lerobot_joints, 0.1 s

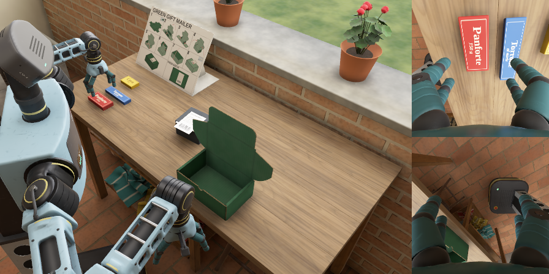R joints 113 89 -106 133 -85 96 43, 338 -323 182, -1 -1 -100, -100 0 1, 112, tips 19 -66 131, 19 66 131, -19 66 131, -19 -66 131. L joints 109 133 -106 111 -102 92 7, 191 584 94, 0 0 -100, 89 45 0, 89, tips 19 53 131, 19 -52 131, -19 -52 131, -19 52 131. Torso joints 702. Base. Camera 271 -815 1045, 20 70 -69, 96 -28 0
{"right_j1.pos": 113.2, "right_j2.pos": 89.4, "right_j3.pos": -106.3, "right_j4.pos": 132.8, "right_j5.pos": -85.0, "right_j6.pos": 95.6, "right_j7.pos": 43.4, "right_grip.pos": 100, "right_thumb_x.pos": 18.5, "right_thumb_y.pos": -66.2, "right_thumb_z.pos": 130.8, "right_index_x.pos": 18.6, "right_index_y.pos": 65.8, "right_index_z.pos": 131.4, "right_middle_x.pos": -18.6, "right_middle_y.pos": 66.5, "right_middle_z.pos": 131.1, "right_ring_x.pos": -18.6, "right_ring_y.pos": -65.9, "right_ring_z.pos": 131.2, "left_j1.pos": 108.7, "left_j2.pos": 133.1, "left_j3.pos": -106.5, "left_j4.pos": 111.5, "left_j5.pos": -102.5, "left_j6.pos": 92.2, "left_j7.pos": 6.6, "left_grip.pos": 79, "left_thumb_x.pos": 18.8, "left_thumb_y.pos": 52.7, "left_thumb_z.pos": 131.3, "left_index_x.pos": 18.6, "left_index_y.pos": -52.3, "left_index_z.pos": 131.3, "left_middle_x.pos": -18.6, "left_middle_y.pos": -52.2, "left_middle_z.pos": 131.2, "left_ring_x.pos": -18.6, "left_ring_y.pos": 52.4, "left_ring_z.pos": 131.3, "t1.pos": 701.5, "forward.pos": 0.0, "left.pos": 0.0, "turn_left.pos": 0.0}

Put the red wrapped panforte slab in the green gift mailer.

{"right_j1.pos": 113.1, "right_j2.pos": 89.4, "right_j3.pos": -106.3, "right_j4.pos": 132.8, "right_j5.pos": -85.1, "right_j6.pos": 95.5, "right_j7.pos": 43.4, "right_grip.pos": 100, "right_thumb_x.pos": 18.5, "right_thumb_y.pos": -66.4, "right_thumb_z.pos": 130.7, "right_index_x.pos": 18.6, "right_index_y.pos": 65.7, "right_index_z.pos": 131.4, "right_middle_x.pos": -18.6, "right_middle_y.pos": 66.3, "right_middle_z.pos": 131.2, "right_ring_x.pos": -18.6, "right_ring_y.pos": -65.8, "right_ring_z.pos": 131.3, "left_j1.pos": 109.2, "left_j2.pos": 133.5, "left_j3.pos": -107.7, "left_j4.pos": 107.2, "left_j5.pos": -103.2, "left_j6.pos": 90.6, "left_j7.pos": 4.4, "left_grip.pos": 73, "left_thumb_x.pos": 18.8, "left_thumb_y.pos": 48.3, "left_thumb_z.pos": 131.2, "left_index_x.pos": 18.6, "left_index_y.pos": -48.3, "left_index_z.pos": 131.3, "left_middle_x.pos": -18.6, "left_middle_y.pos": -48.3, "left_middle_z.pos": 131.2, "left_ring_x.pos": -18.6, "left_ring_y.pos": 48.5, "left_ring_z.pos": 131.2, "t1.pos": 702.1, "forward.pos": 0.1, "left.pos": -0.1, "turn_left.pos": 0.0}
